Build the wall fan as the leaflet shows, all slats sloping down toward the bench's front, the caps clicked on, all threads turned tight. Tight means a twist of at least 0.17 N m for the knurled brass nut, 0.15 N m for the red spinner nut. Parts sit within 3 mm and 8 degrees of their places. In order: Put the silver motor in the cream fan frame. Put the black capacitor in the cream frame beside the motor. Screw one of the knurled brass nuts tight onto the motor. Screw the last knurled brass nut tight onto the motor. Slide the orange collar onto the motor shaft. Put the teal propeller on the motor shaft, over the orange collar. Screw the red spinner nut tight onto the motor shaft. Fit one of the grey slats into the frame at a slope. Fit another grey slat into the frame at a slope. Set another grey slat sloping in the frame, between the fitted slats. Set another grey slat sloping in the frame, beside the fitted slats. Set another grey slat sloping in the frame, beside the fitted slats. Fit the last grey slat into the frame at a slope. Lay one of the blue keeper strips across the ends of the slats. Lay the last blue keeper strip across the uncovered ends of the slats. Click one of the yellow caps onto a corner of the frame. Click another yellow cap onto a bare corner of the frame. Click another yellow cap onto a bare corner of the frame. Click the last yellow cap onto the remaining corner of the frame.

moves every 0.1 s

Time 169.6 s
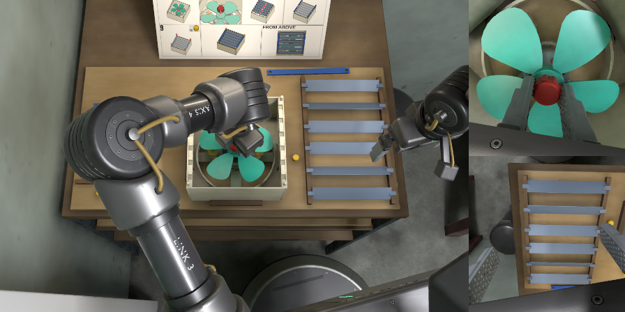C572 R581699319500600500403500475110e639599311 L503736334500600500557500418028e463635300

L500500500500557500500
L500500500500557500500e500499499
L500500500500556500500
L500500500500556500500
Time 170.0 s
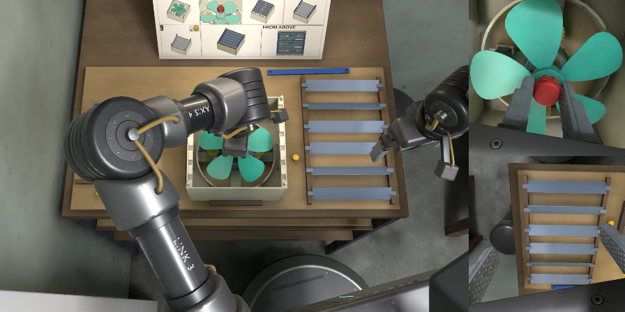C572 R581699319500600500403500475110e639599311 L503736334500600500481500402028e463634299

L500500500500556500500
L500500500500556500500
L500500500500553500500
L500500500500535500500
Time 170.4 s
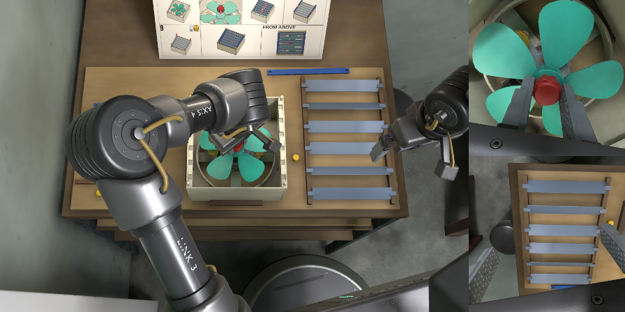C572 R581699319500600500403500475110e639599311 L503736334500600500417500444028e465632299

hold
hold
L500500500500500500500
hold
L500500500500500500510
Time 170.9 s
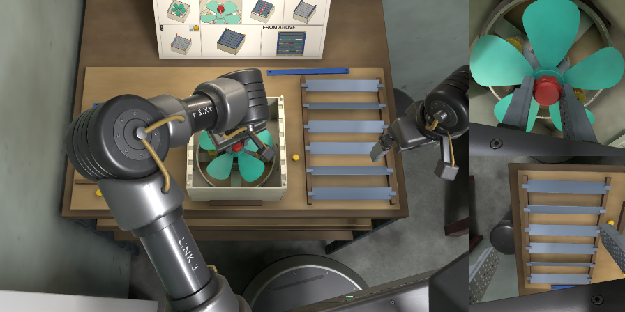C572 R581699319500600500403500475110e639599311 L503736334500600500411500454028e465632299

L500500500500500500508
hold
hold
L500500499500488500500
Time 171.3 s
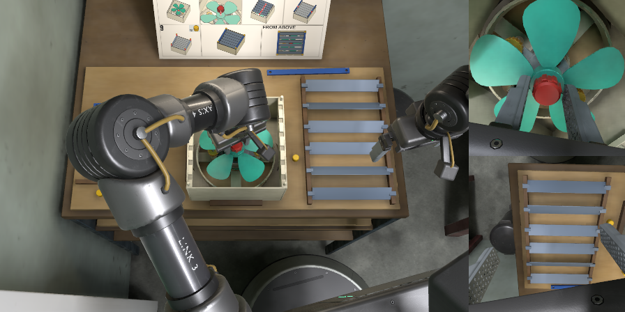C572 R581699319500600500403500475110e639599311 L503736334500600500412500453036e465632299

L500500499500466500500
L500500500500450500500
L499500501500444500500
L499500500500443500500e495506501
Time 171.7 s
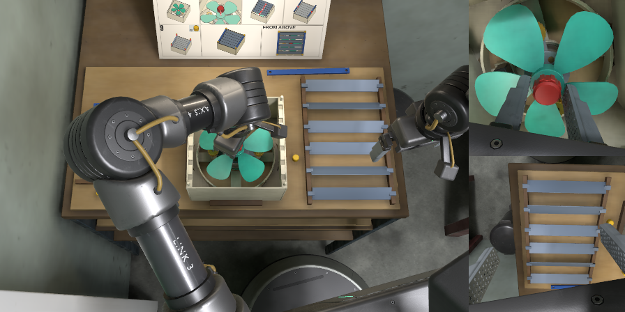C572 R581699319500600500403500475110e639599311 L503737334500600500462500408036e463635300

L500500499500443500500
L501499500500443500500
L501500500500443500500
L500500500500443500500e495507501
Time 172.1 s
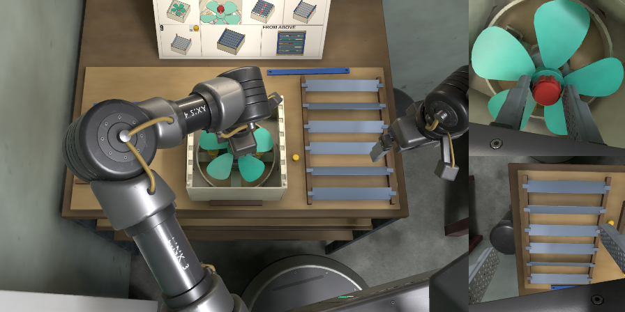C572 R581699319500600500403500475110e639599311 L503737334500600500541500409036e461638300

L499500500500443500500
L500500500501443500500
L500501500500443500500e497506501
L500500500500443500500
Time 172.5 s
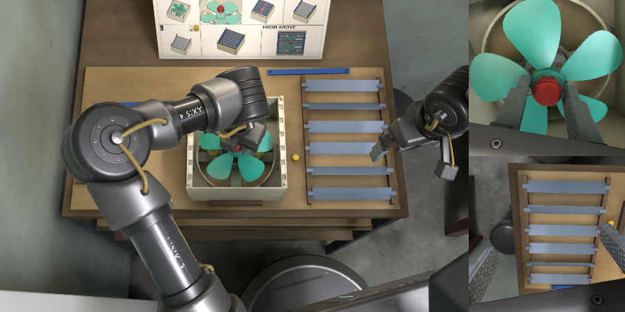C572 R581699319500600500403500475110e639599311 L503737334500600500594500467036e459641300

L500499500500443500500
L500500499500443500500
L500500499500442500500
L500500500500443500500e498505501
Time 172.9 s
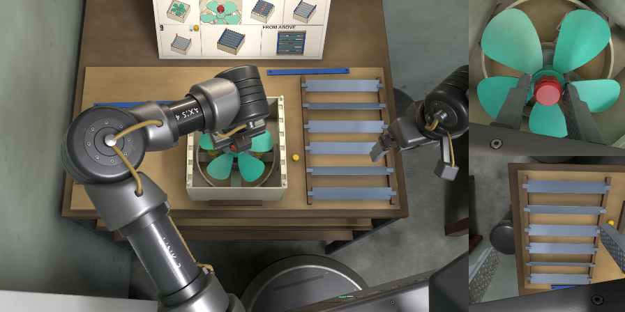C572 R581699319500600500403500475110e639599311 L503736334500600500589500546036e457644301

L500500500500444500500
L501500500500443500500
L501500500499443500500e500505502
L500500500499443500500e503495500
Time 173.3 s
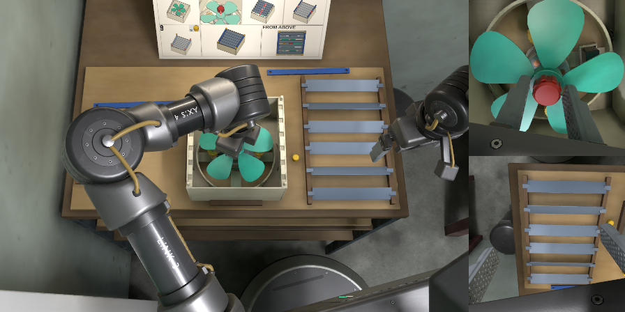C572 R581699319500600500403500475110e639599311 L503737334500600500529500596036e456646301

L499500500500442500500
L500499500500443500500e500501500
L500500499500443500500
L500500500500443500500e502497500
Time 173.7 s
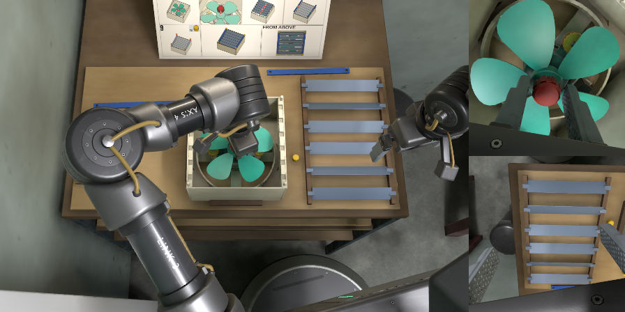C572 R581699319500600500403500475110e639599311 L503736334500600500450500587036e456646301

L500500500500443500500e503495500
L500500500500443500500
L501500500500443500500
L500500500500455500500e499504501
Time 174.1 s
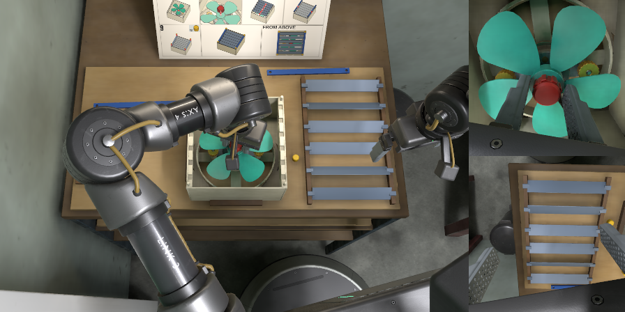C572 R581699319500600500403500475110e639599311 L503736334500600500403500525036e456646301

L499500500500477500500
hold
hold
L501500499500500500464
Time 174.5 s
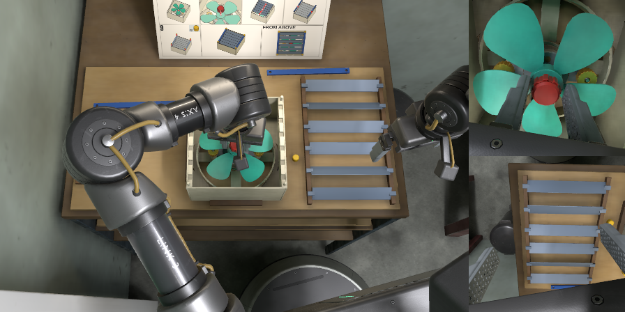C572 R581699319500600500403500475110e639599311 L503736334500600500401500514036e456646301

hold
hold
hold
L500500500500504500500
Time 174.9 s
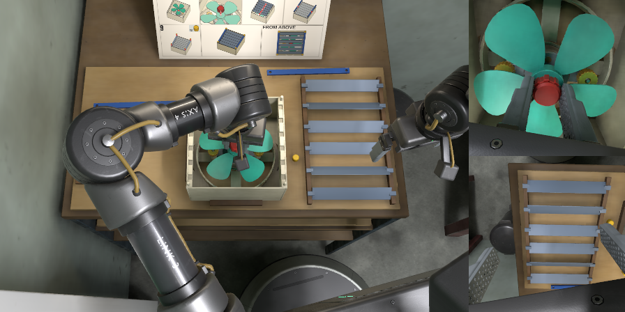C572 R581699319500600500403500475110e639599311 L503736334500600500401500514029e456646301

L500500500499523500500
L500500500499543500500
L500500500500554500500e504493499
L500500500500557500500
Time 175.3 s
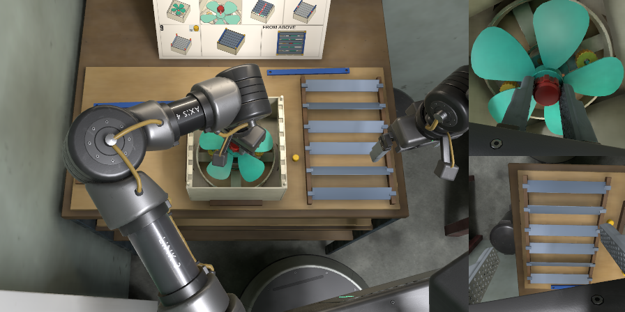C572 R581699319500600500403500475110e639599311 L503737334500600500426500568029e457645301

L500500500500558500500
L500500500500557500500e503492498
L500500500500557500500
L500500500500557500500
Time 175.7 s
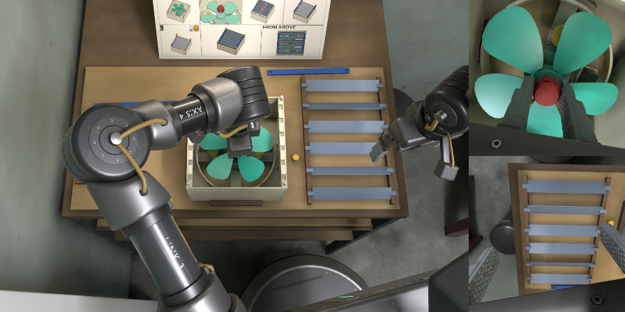C572 R581699319500600500403500475110e639599311 L503737334500600500498500600029e458642301

L500500500500557500500e504492499
L500500500500558500500
L500500500500557500500
L500500500500558500500e504492498
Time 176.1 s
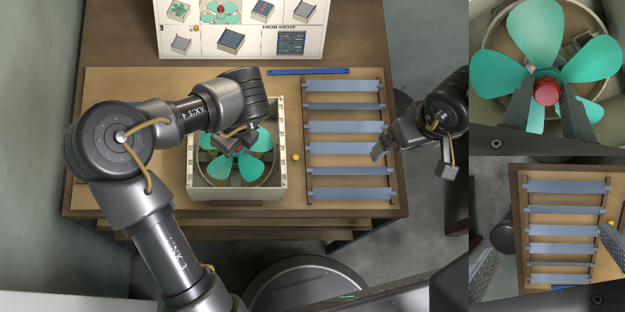C572 R581699319500600500403500475110e639599311 L503737334500600500564500577029e460639300

L500500500500557500500
L500500500500558500500
L500500500500557500500
L500500500500557500500e506491499
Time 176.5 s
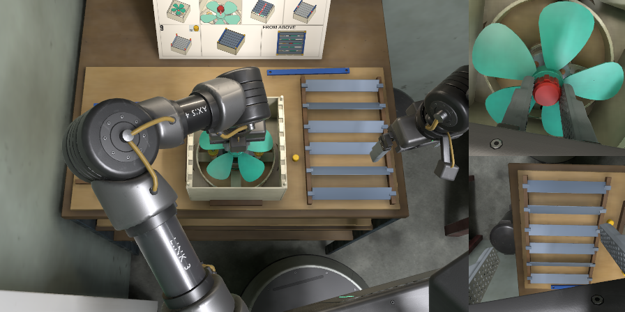C572 R581699319500600500403500475110e639599311 L503737334500600500600500497029e461637300

L500500500500558500500
L500500500500558500500e502497499
L499500500500557500500
L499500500500557500500
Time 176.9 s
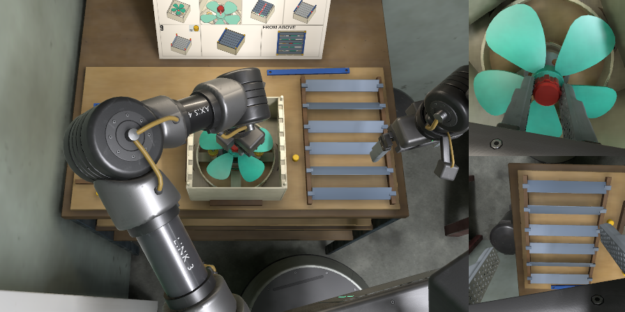C572 R581699319500600500403500475110e639599311 L503737334500600500566500425029e463635299

L499500500500557500500e501499500
L500500500500558500500e496505501
L500500500500559500500
L500500500500559500500
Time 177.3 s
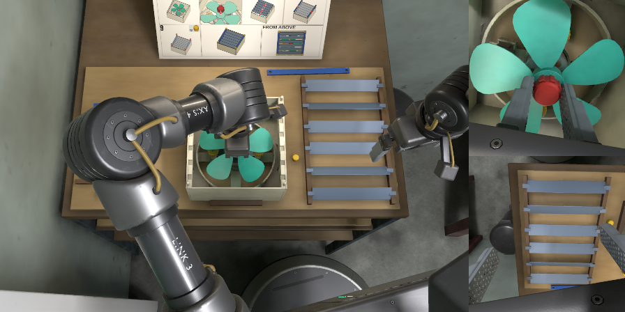C572 R581699319500600500403500475110e639599311 L503737334500600500492500400029e462635300

L500500500500558500500
L501500500500555500500
L500500500500536500500
L500500500500515500500
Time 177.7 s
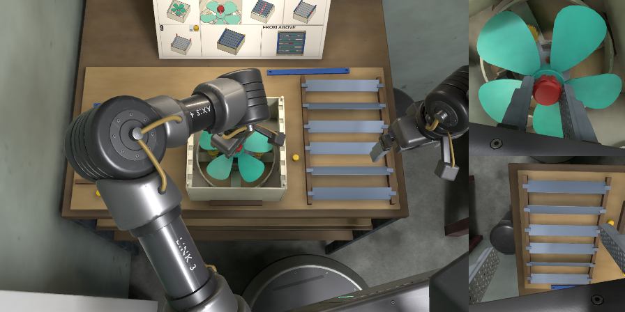C572 R581699319500600500403500475110e639599311 L503737334500600500437500423029e464633299

L500500500500504500500
hold
hold
L500500500500508500500
L500500500500516500500
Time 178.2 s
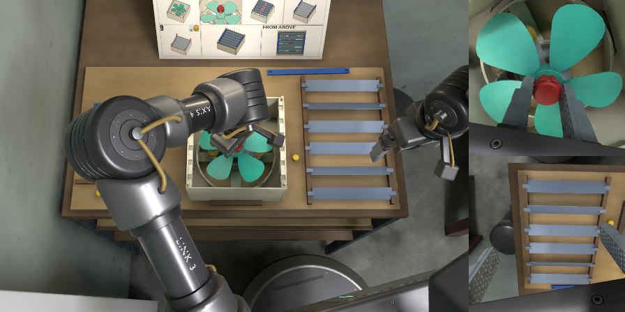C572 R581699319500600500403500475110e639599311 L503737334500600500433500425029e464633299

L500500500500520500500e504495499
L500500500500519500500
L500500499500519500500
L500500499500518500500
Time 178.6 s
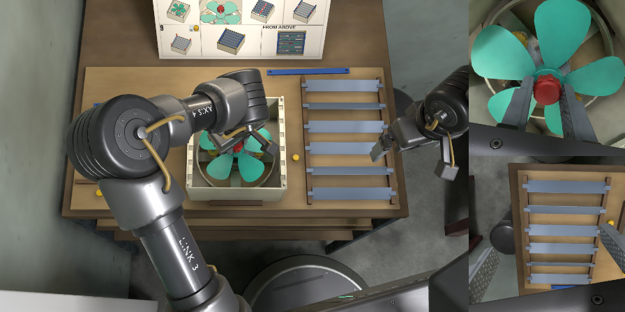C572 R581699319500600500403500475110e639599311 L503737334500600500417500445029e465632299

L500500499500513500500
hold
hold
hold
L500500500500501500510
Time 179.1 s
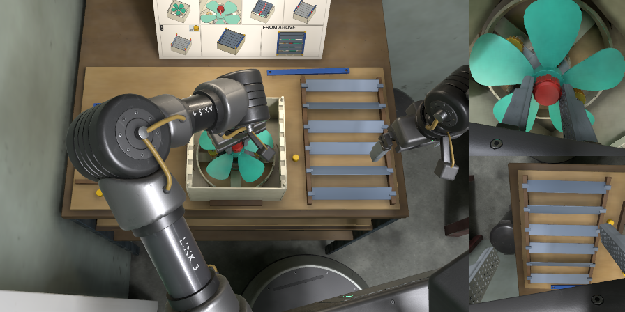C572 R581699320500600500403500475110e639599311 L503737334500600500411500454029e465631299

L500500500500501500508
hold
hold
hold
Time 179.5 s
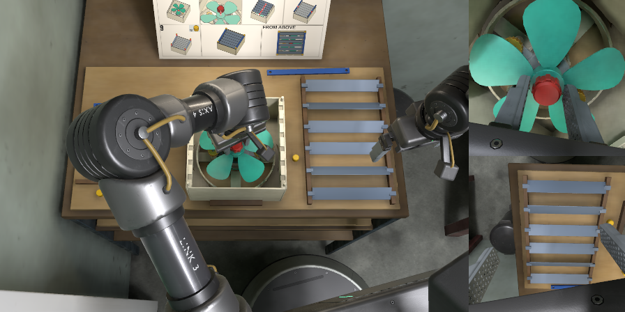C572 R581699319500600500403500475110e639599311 L503737334500600500411500455037e465631299

hold
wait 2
R500506502500507501460 L499488500500499500500
R499512506499515502460 L495477501500497500500
R499520510498525503460 L484467504500491500500
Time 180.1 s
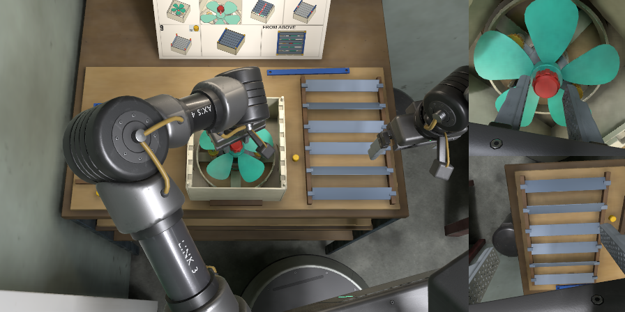C572 R581701320499600500402499481110e639601313 L503734334500600500411500454037e465629297

R498526513498532504460 L471465508500484500500
R497530514497537504460e500520525 L457472512500476500500
R497531514497538504460e500521524 L449483514500472500500
R497531514496538504462 L445489515499470500500e475510489
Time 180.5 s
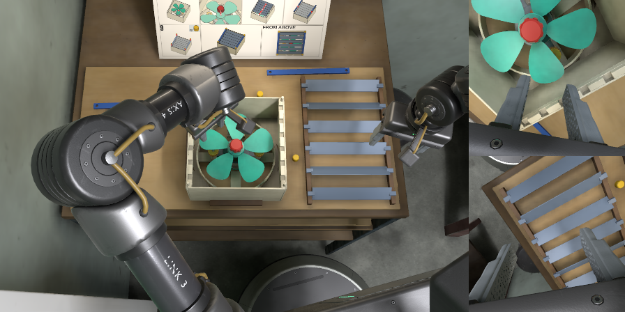C572 R580713326493600498406494533070e639609323 L487721339500600500429501429037e457625289

R497531514495538505500e508533531 L444490515500469500500
R497530515495537504500e510535530 L445491514500469500500
R499531515494538504500e508533526 L446491515500469501500
R498531515493538504500e508532522 L446491515500470501500
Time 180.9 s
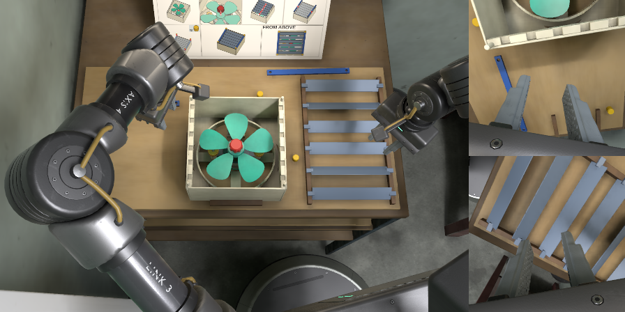C572 R579726332485599496437494577032e641622335 L464717345501600500467500406037e449629286

R497530514493537504500e512539524 L449491514500472501500
R498530514492536503500e513541522 L459493511500477501500
R498528514492534503500e510535516 L472495508500484501500
R499523511493527502500 L486497504500492501500
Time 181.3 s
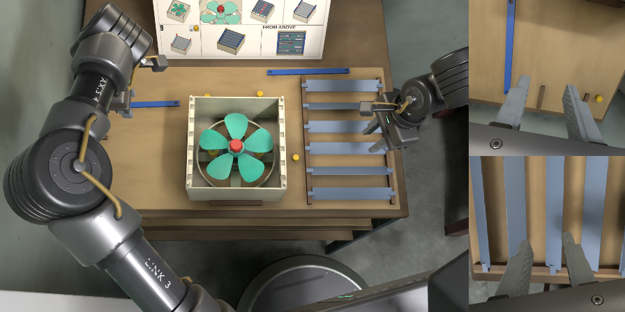C572 R578738338478597494483503599032e646637343 L447714349500600500499500400037e449631287

R499515506495518502500
R499507503498509501500
hold
R500500500
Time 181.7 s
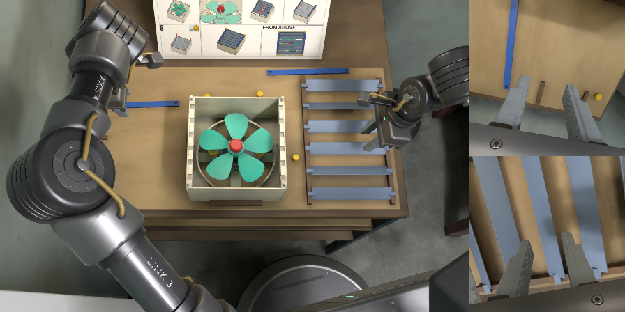C572 R577742340476597493500507600032e647642345 L446714349500600500501500400037e449631287

hold
R500499500500500500500
R499504499
R498511498
R496518497
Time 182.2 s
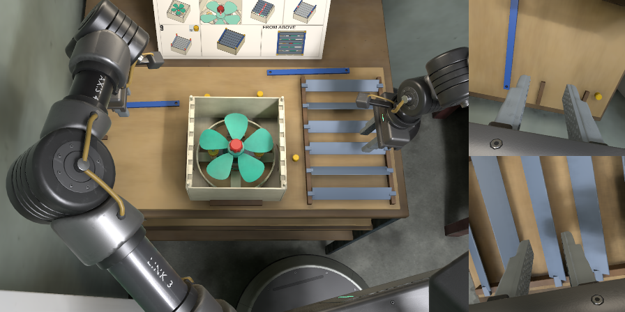C572 R577744339476597493500507600032e646643346 L446714349499600500501500400037e449631287

R495521498
R495521498
R496517499
R497512499
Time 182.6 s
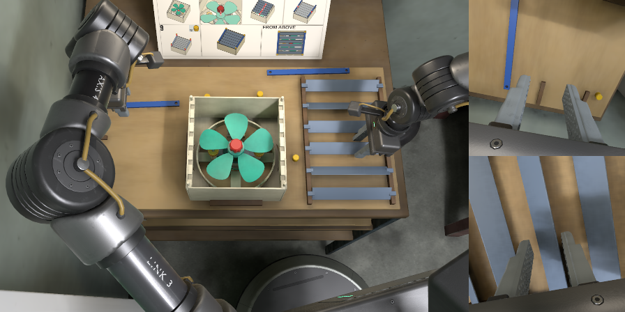C572 R575752339476597493500507600032e643649348 L446714349500600500501500400037e449631287

hold
hold
hold
R500500500500500500468
hold
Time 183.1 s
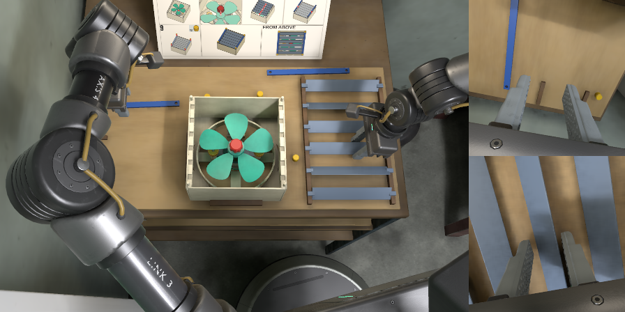C572 R575754339476597493500507600032e642651349 L446714349500600500501500400037e449631287

hold
hold
hold
R501500500
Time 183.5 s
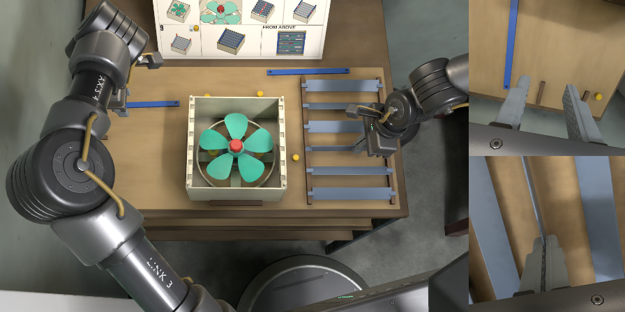C572 R575754338476597493500507600001e642651349 L446714349500600500501500400037e449631287

hold
hold
hold
hold
R501490500e501490497
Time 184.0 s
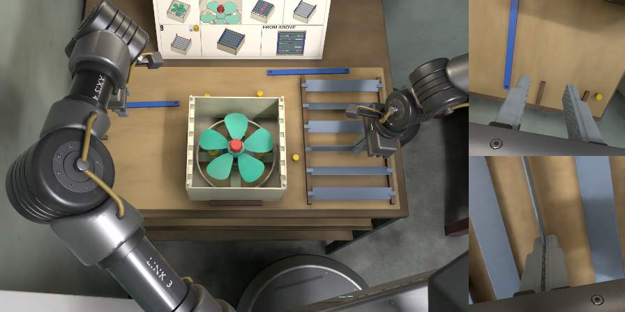C572 R575754338476597493500507600001e642651349 L446714349500600500501500400037e449631287

R501478500e503480493
R501462500e507469488
R499451499e509463484
R494446499501500501500e507462482
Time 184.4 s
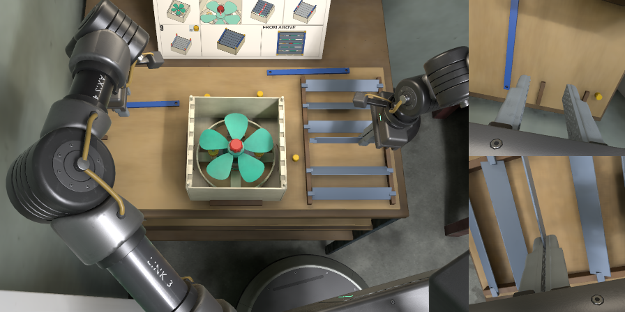C572 R575738338476597493500507600001e644640345 L446714349500600500501500400037e449631287

R487448498
R473459497
R459472495
R449484494
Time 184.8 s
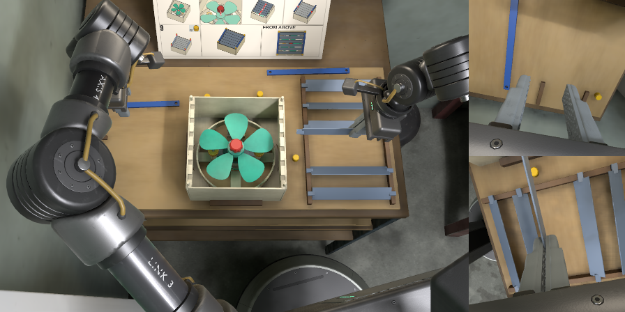C572 R562722337475597494500506600001e639629340 L446714349499600500501500400037e449631287

R446489494e451493497
R445492493501500501500e450495495
R445492492e451497493
R446493492e452500492
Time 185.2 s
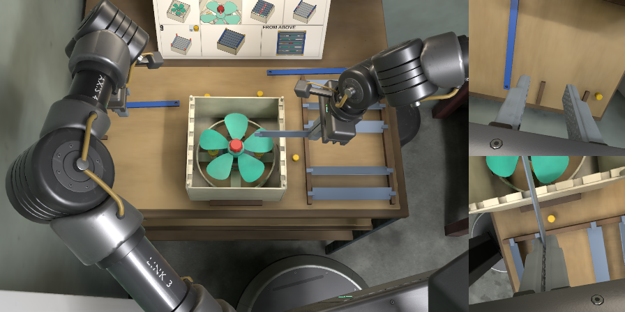C572 R540719334475597495500506600001e618627338 L446714349499600500501500400037e449631287

R446493493e452501490
R447493494500500501500e454502488
R450494494
R463498495
